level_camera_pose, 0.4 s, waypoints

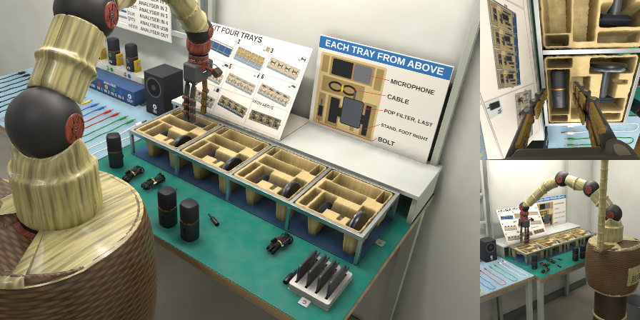R -117 700 1439, -4 100 3, -59 0 -81, 57. Base. Camera 825, 2 52 85, 100 -4 0
R471675610496600503441500419057 B500500500

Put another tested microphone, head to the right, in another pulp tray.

R452668599533593487463500407062
